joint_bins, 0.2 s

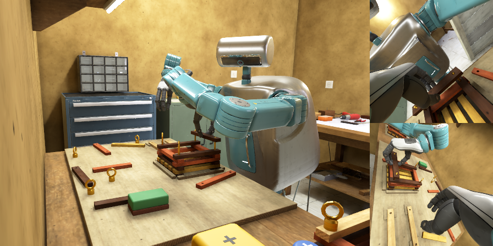R joints 130 61 -79 128 103 -73 27, 447 -159 198, 0 0 -100, 69 73 0, 35, tips 15 22 124, 21 72 125, 4 72 125. L joints 106 26 -70 105 134 -107 -80, 377 95 130, -2 -1 -100, 99 12 -3, 17, tips 15 -31 123, 21 -63 125, 4 -64 125. Torso joints 134. Base. Camera 788 960 338, -35 -92 -18, -93 36 1

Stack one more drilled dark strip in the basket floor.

128 128 128 128 128 128 128 94 128 128 128 128 128 128 128 128 128 127 129 129 129 128 129 127 7 128 128 128 128 128 128 128 128 128 128 128 128 128
